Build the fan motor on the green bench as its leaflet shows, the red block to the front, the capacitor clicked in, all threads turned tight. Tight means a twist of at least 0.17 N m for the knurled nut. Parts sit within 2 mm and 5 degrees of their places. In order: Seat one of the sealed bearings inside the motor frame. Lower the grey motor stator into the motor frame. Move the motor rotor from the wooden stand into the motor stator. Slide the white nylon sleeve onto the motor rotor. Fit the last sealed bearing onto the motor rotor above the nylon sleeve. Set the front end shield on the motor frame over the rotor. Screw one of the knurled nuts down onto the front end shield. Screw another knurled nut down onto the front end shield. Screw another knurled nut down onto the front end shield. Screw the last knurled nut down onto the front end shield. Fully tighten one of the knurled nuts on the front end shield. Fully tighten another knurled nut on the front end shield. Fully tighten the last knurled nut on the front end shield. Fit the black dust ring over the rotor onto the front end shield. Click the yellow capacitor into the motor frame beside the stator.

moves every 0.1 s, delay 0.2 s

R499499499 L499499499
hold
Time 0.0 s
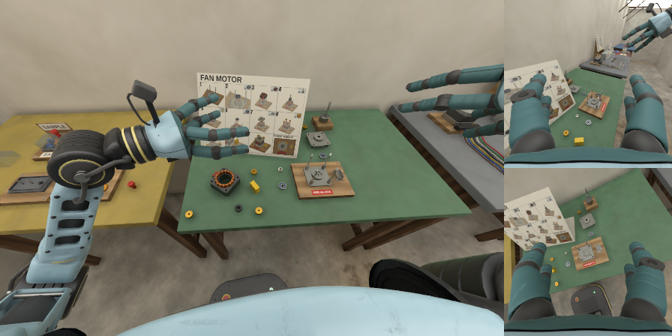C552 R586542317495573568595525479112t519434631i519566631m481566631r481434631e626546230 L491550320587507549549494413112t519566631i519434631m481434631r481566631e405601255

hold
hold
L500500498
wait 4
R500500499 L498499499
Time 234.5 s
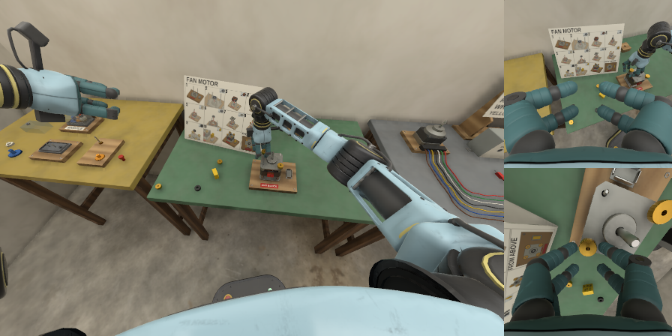C552 R512625371499600500522501402028t519478631i519522631m481522631r481478631e564575313 L428551341535557574590500457024t519520609i519480609m481480609r481520609e389579256

R504499500
Rt500505500i500496500m500496500r500505500
Rt500508497i500487496m500488496r500512496
R504500501500504500500t500519492i500471487m500471487r500529487
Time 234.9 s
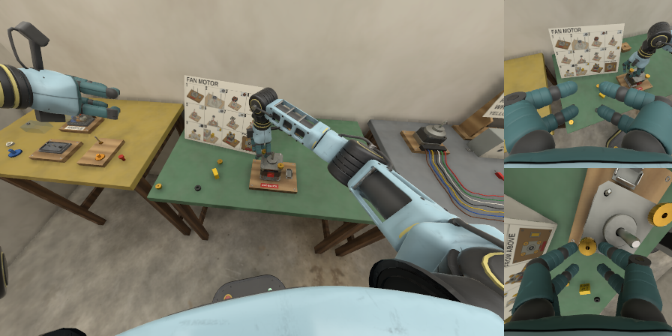C552 R512625370499600500525500403027t519479631i519522631m481521631r481478631e564575313 L428551341535557574590500457024t519520609i519480609m481480609r481520609e389579256

R503500502500516500500t500527485i500459473m500460474r500539474
R502499505500533500500t500522489i500466480m500474484r500526484
R503499508500552500500t500517493i500472486m500486493r500514493
R504499510500567500500t500516494i500473487m500487494r500512494
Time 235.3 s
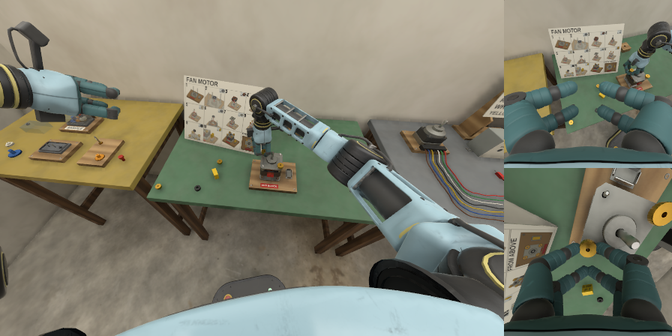C552 R512625371499600500517500401018t518483629i519517630m481505625r481495625e564575313 L428551341535557574590500457024t519520609i519480609m481480609r481520609e389579256

R507499511500576500500t500515494m500488494
R509499510500581500500i500474488r500512494
R511499509500583500500t500514495i500475488m500490494r500510495e491503498
R513499507499583500500t500513495i500476489m500491495r500509495
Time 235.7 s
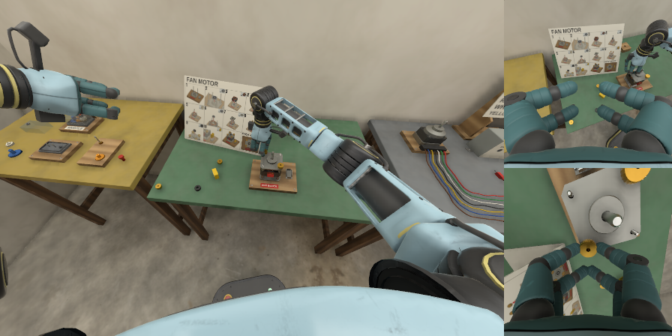C552 R513625374499600500451499413018t518483629i519518630m481505626r481494626e561575313 L428551341535557574590500457024t519520609i519480609m481480609r481520609e389579256

R515500504499583500500t500512496i500477490m500492496r500508496
R515500502499582500500t500511497i500478491m500493497r500507497
R514499499500575500500t501510497i500479491m500494497r500506497
R512499498500561499500t500508498i500484494m500496498r500504498
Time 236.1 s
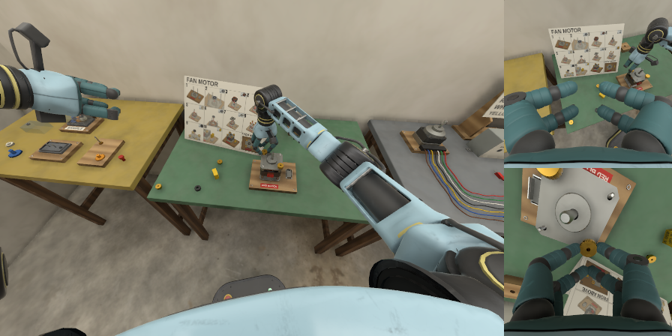C552 R516626376499600500400499493019t518483630i519518631m481505626r481494626e560577312 L428551341535557574590500457024t519520609i519480609m481480609r481520609e389579256

R507499499500526499500t500503499i500495498m500498499r500502499
R501500500500489500500t500499500i500501500m500501500r500499500
R495500501500456500500t500497499i500503500m500503500r500497500
R492500500500439500500
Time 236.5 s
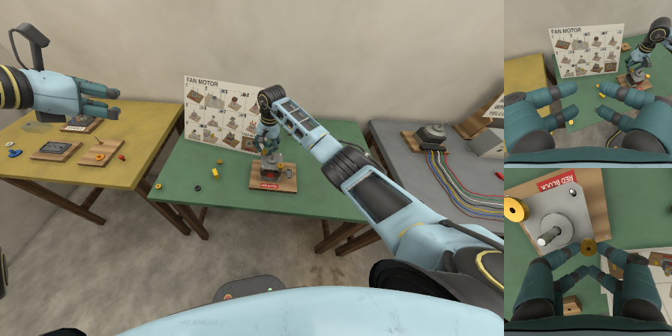C552 R518626376499600500406499535020t518483630i519519631m481506627r481493626e560579312 L428551341535557574590500457024t519520609i519480609m481480609r481520609e389579256

R492499499501442500500
R494499497501453500500t500501500
R496498497501463500500
R497499497500469500500
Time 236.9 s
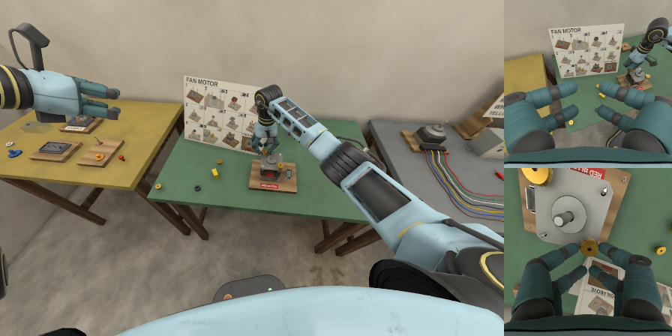C552 R515626376499600500403499474026t518480629i519522631m481509627r481491626e559576313 L428551341535557574590500457024t519520609i519480609m481480609r481520609e389579256

R497499497500472500500
R497500496500470500500e496500500
R495499494500456500500e498501499
R495499491500441500500
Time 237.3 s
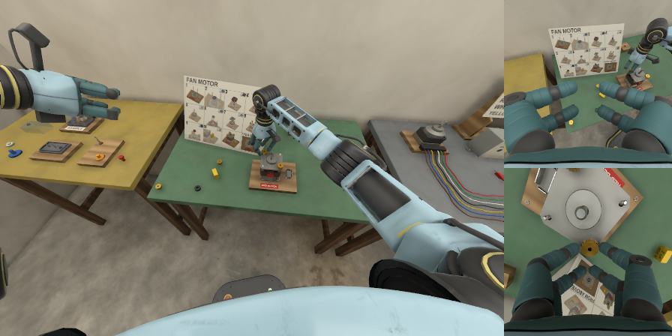C552 R514626376499600500415500447025t518482629i519522631m481509627r481491626e559575313 L428551341535557574590500457024t519520609i519480609m481480609r481520609e389579256

R495499489500428500500
R497499487501423500500t500501501i500495500m500508504r500492504
R499500487501426500500
R501500489500437500500t500498501i500499500
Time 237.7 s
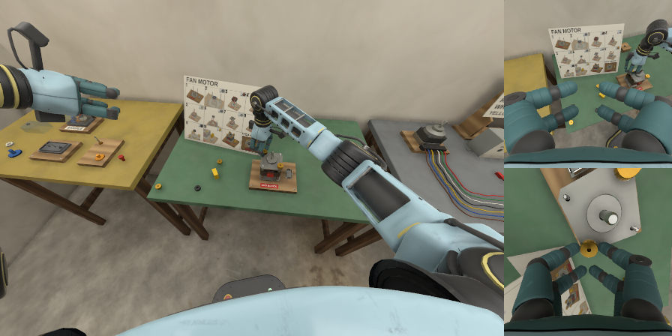C552 R512625373499600500472500404024t518481630i519521631m481510627r481490627e561575313 L428551341535557574590500457024t519520609i519480609m481480609r481520609e389579256

R501500494500472500500t500509496i500483493m500486495r500514495
R500499501499510501500t500521490i500469483m500470483r500530483
R501499506500544501500t500524488i500465480m500466479r500534479
R502498510500565501500t500517493i500474487m500483490r500517490
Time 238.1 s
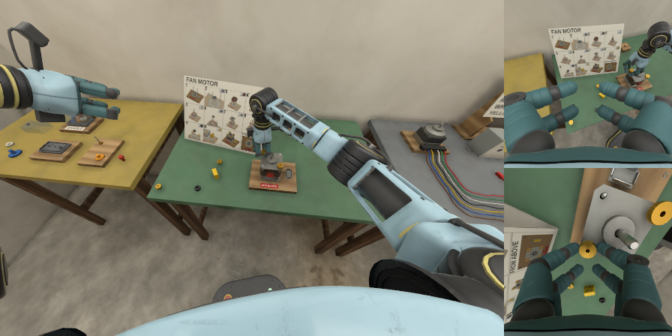C552 R512626371499600500514500401019t518483629i519517630m481506627r481494627e563575313 L428551341535557574590500457024t519520609i519480609m481480609r481520609e389579256

R504499511500576500500t500514495i500477490m500486493r500514494
R506499511499581500500i500476489r500514493e486501499
R509499509499582500500t500514495i500475489e489502499
R511499508500583500500t500512496i500477490m500488494r500512494e493504498
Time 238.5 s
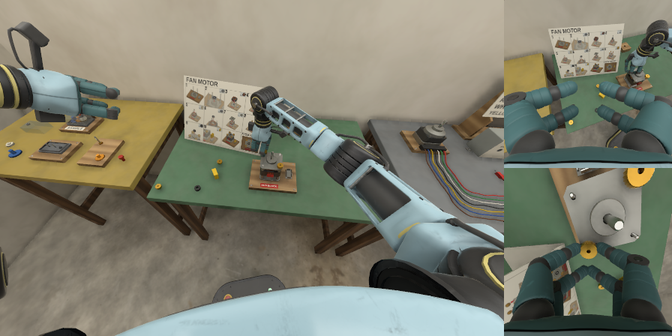C552 R513625374499600500444499417018t518484629i519518630m481505627r481494627e560575313 L428551341535557574590500457024t519520609i519480609m481480609r481520609e389579256

R513499506500583500500t500510497i500481492m500491496r500509496
R514499503500582500500t500508498i500483494m500494498r500506498
R514499501500576500500t500507498i500486495m500496498r500504498
R512500499499564500500t500505498i500490497m500498499r500502499
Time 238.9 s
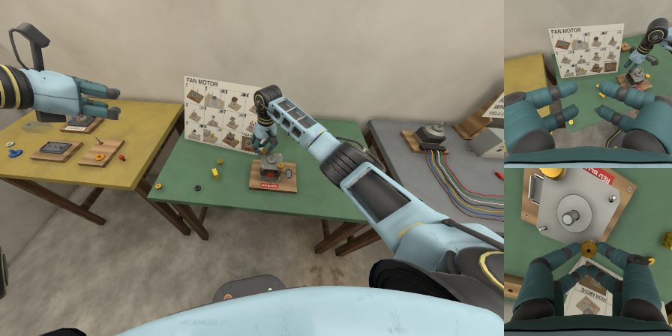C552 R516626376499600500402499479019t518483630i519519631m481506627r481494627e559577313 L428551341535557574590500457024t519520609i519480609m481480609r481520609e389579256

R507499499500529500500t500502499i500497499m500499499r500501499
R501500500500494500500t500499500i500501500m500501500r500499500
R497500500500473499500t500497500i500503500m500503500r500497500
R496499500500468499500t500497500i500503500m500503500r500497500
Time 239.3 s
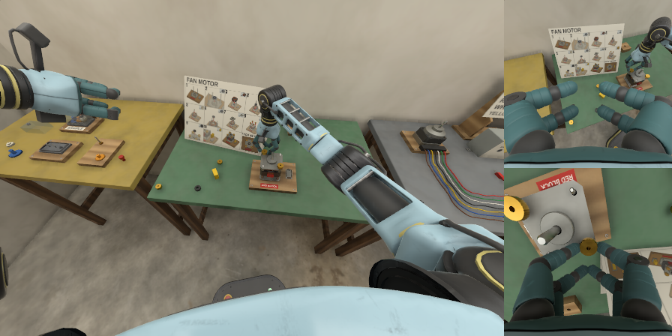C552 R518626376499600500406499533021t518482630i519520631m481507628r481493628e560579312 L428551341535557574590500457024t519520609i519480609m481480609r481520609e389579256

R496499499500470500500t500497500
R497499499500471500500t501500500m500503500r500497500
R497499498500472500500t500500501i500499500m500509502r500492502
R497499498501472500500t500499501i500499500m500510503r500490503
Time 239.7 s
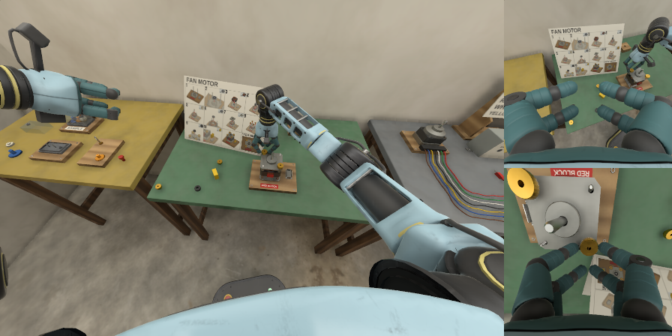C552 R517626377499600500400499500027t518479630i519523631m481510628r481490628e559577313 L428551341535557574590500457024t519520609i519480609m481480609r481520609e389579256

R496499498501473500500m500509502
R497499498501473500500
R497499497500473500500
R497499497500473501500
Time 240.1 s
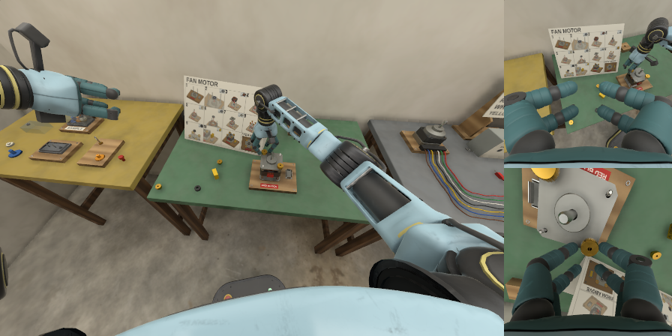C552 R515626376500600500403500474027t518479631i519522631m481519630r481482630e559576313 L428551341535557574590500457024t519520609i519480609m481480609r481520609e389579256

R497499497500473501500r500499500
R497500496500471500500
R496500494500457500500e498500500
R495499491500441500500
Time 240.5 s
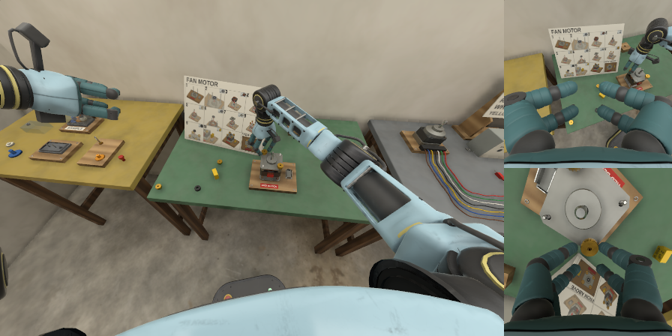C552 R514626376499600500415499447028t518479631i519522631m481520630r481480631e559575313 L428551341535557574590500457024t519520609i519480609m481480609r481520609e389579256

R495499489501428500500
R497499487501423500500
R499499488501430500500m500501501r500499500
R501500489500442500500
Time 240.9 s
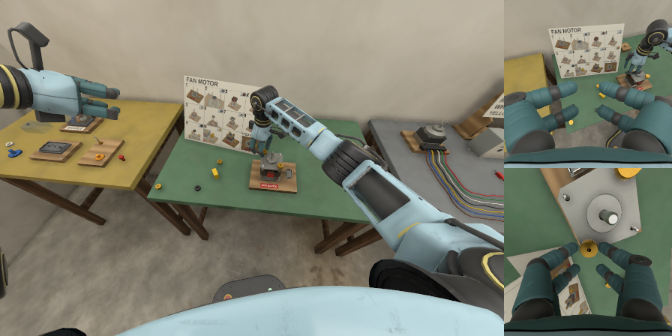C552 R512625374499600500462500408027t518479631i519522631m481520630r481480631e560575313 L428551341535557574590500457024t519520609i519480609m481480609r481520609e389579256

R501500493500461500500m500501501
Rt500499500m500501500r500499500
Ri500501500
hold
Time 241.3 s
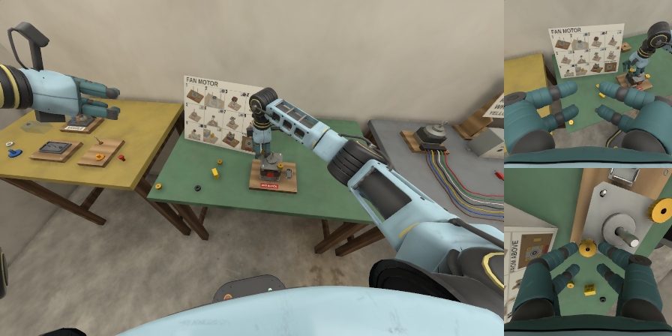C552 R512625371499600500522500402027t518478631i519522631m481522631r481479631e564575313 L428551341535557574590500457024t519520609i519480609m481480609r481520609e389579256

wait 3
R505499500r500499500
R505499500500501500500t500505500i500496500m500496500r500504500
hold
Rt500505500i500495500m500496500
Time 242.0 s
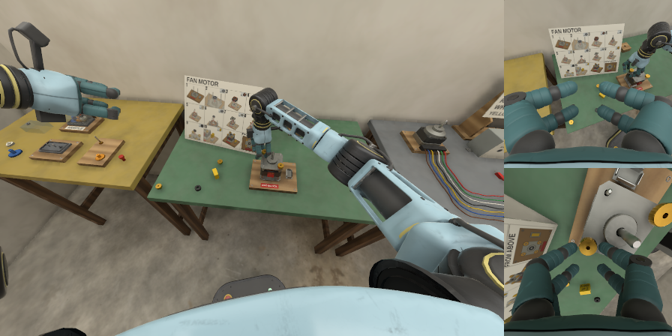C552 R512625371499600500525500403028t518478631i519522631m481522631r481478631e564575313 L428551341535557574590500457024t519520609i519480609m481480609r481520609e389579256

R505500500t500501500i500494500m500496500r500504500
Rt500500499m500496501r500504501
Ri500497500m500496501
Rt500508497i500490496m500492497r500508497
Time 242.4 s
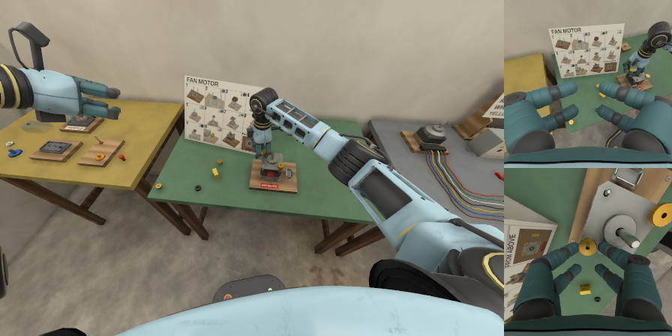C552 R512625371499600500524500403022t518481631i519519631m481517631r481483631e564575313 L428551341535557574590500457024t519520609i519480609m481480609r481520609e389579256

Rt500521492i500473487m500475487r500525487
Rt500531484i500459472m500463473r500537473
Rt500526487i500463477m500473481r500527481
R502499499500501500500i500463476m500477483r500523484
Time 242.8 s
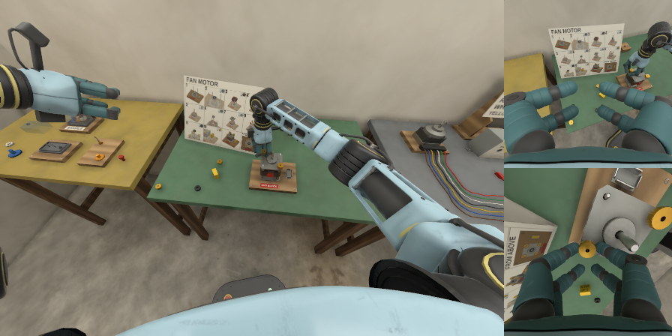C552 R512626371499600500524500403019t518482630i519517631m481509629r481491628e564575313 L428551341535557574590500457024t519520609i519480609m481480609r481520609e389579256

R502499500500506500500t500527485i500459472m500474480r500526481
R502499501500512500500t500530482i500456467m500470476r500529476
R501499502500517500500t501530483
R501499502500521500500t501528485i500458471m500473479r500527480
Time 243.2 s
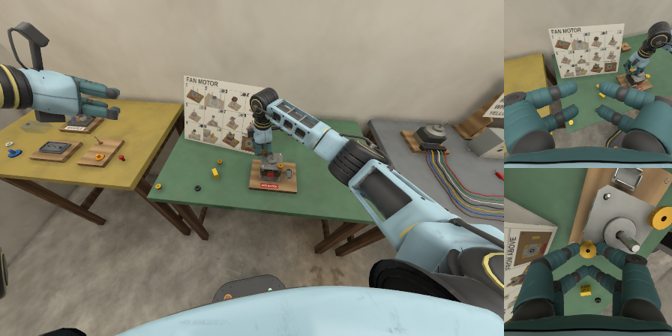C552 R512626371499600500521500402017t518483630i519517631m481505627r481495626e564575313 L428551340535557574590500457024t519520609i519480609m481480609r481520609e389579256

R500499502501523500500t501522490i500465479m500479486r500520487
R500499502501524500500t500516494i500472486m500487493r500513493
R500499503500524500500
R501499503500524500500t500520492i500468482m500482489r500518489
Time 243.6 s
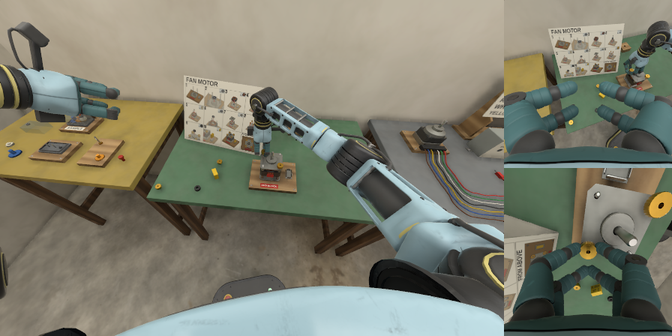C552 R512626372499600500503500400017t519484630i519517631m481505627r481495626e562575313 L428551341535557574590500457024t519520609i519480609m481480609r481520609e388579256

R501499503500520500500t500523489i500464478m500478485r500522485
R500499502500515500500t500525487i500460474m500475482r500525482
R500499501500511500500t500527485i500458470m500472478r500528479
R500499501501509500500t501528485i500457469m500471478r500528478
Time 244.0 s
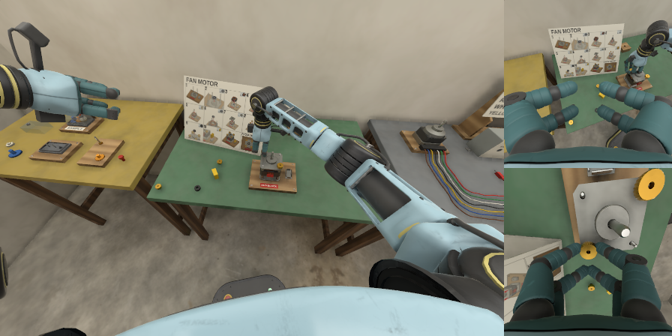C552 R512626373499600500476500403017t518484630i519517631m481505627r481495627e561575314 L428551341535557574590500457024t519520609i519480609m481480609r481520609e388579256

R500499501501508500500
R500499501501508500500t501527485
R500499501500509500500m500472478
R500499501500509501500
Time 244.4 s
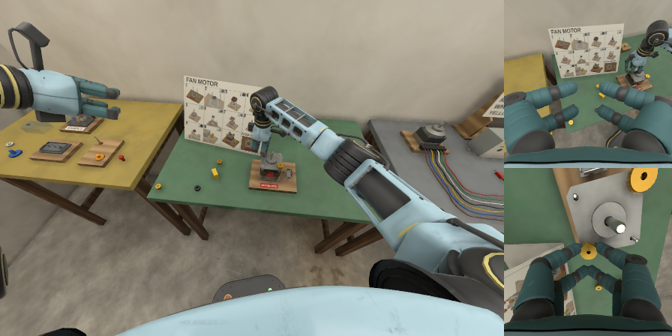C552 R513626373499600500468500405016t518485630i519517631m481505627r481495626e561575314 L428551341535557574590500457024t519520609i519480609m481480609r481520609e388579256

R500499501500508501500
R500499501501508500500
R500499502501508500500
R500499502501509500500
